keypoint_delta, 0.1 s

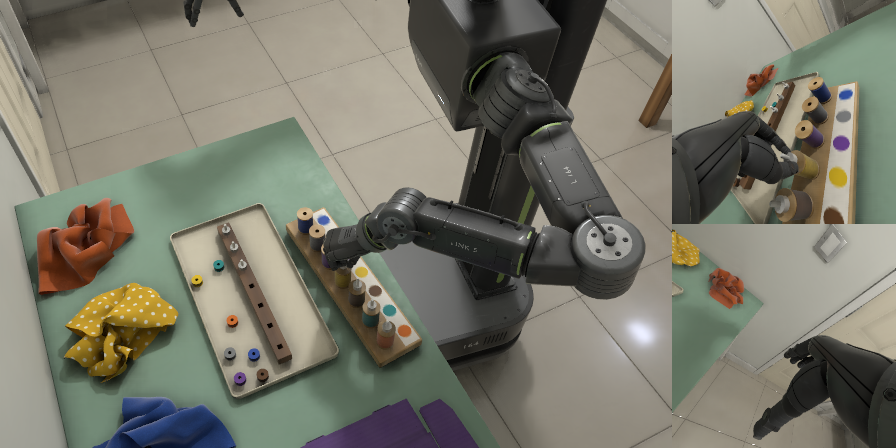R -247 817 1169, 0 100 0, -96 0 -29, 81, tips 13 -10 103, 18 89 104, 3 90 105, -11 90 102, -24 88 86. L 15 973 663, 0 100 0, 98 0 -22, 4, tips 13 -28 105, 13 -51 105, 6 -38 53, -8 -35 48, -18 -35 43. Base. Camera 1065, 0 79 61, 100 0 0

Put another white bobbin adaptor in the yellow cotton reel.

R500500500500500500500500500 L500506499496500502505500500t502484495i502515495r500501501l500500500 B500500500
